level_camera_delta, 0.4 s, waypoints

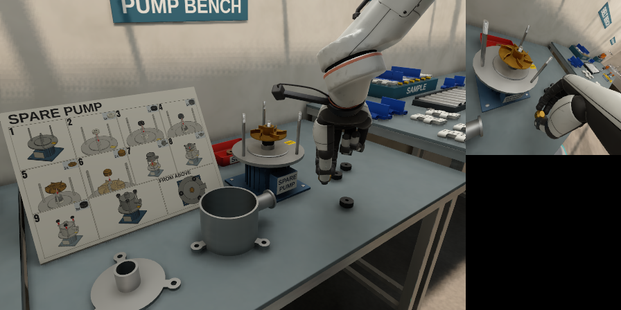R 206 321 622, 1 100 0, 33 -1 94, 16, tips 21 47 176, 34 84 178, 9 84 178, -14 60 80, -31 59 72. Base. Camera 426, -1 41 91, 100 1 0

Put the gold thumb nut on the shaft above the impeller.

R487362514499454499485t503526491i498487495m499487495r500500500l501500500 B500500500
